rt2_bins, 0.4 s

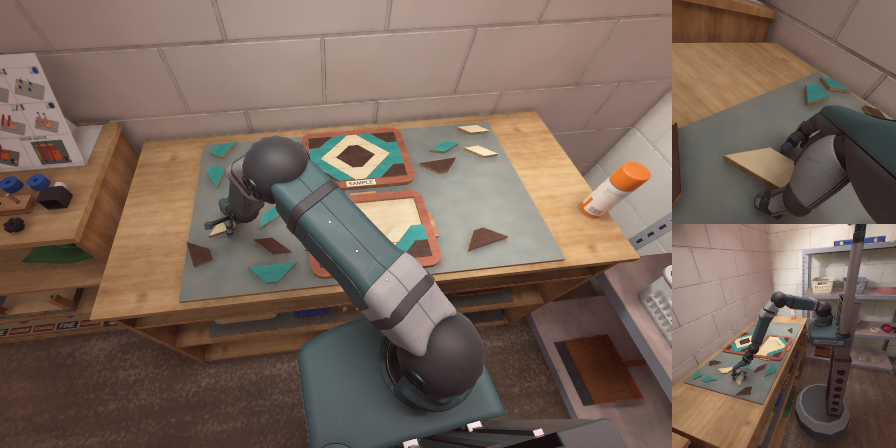R 597 380 27, -6 30 -95, 98 17 -1, 37, tips 15 11 124, 16 82 125, 6 43 74. Base. Head -13 57. Camera 8 158 855, 53 -12 -84, -22 -98 0

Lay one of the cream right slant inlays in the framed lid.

0 128 128 128 128 128 128 196 128 139 127 128 118 127 128 128 126 128 128 128 128 128
